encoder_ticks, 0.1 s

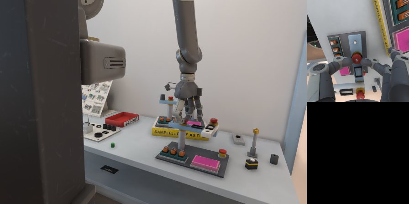R joints 32 44 0 117 -5 19 -14, 458 -248 135, 3 -1 -100, 92 -40 3, 19, tips 0 -25 158, 30 95 177, 0 17 160, -30 95 177. Torso joints 915. Base. Camera -337 -290 385, 95 22 -21, 23 -97 4
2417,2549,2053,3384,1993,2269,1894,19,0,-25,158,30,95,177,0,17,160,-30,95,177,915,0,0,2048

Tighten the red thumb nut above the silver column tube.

2418,2549,2053,3384,1993,2269,1894,4,0,-12,152,30,95,177,0,-4,148,-30,95,177,915,0,0,2048
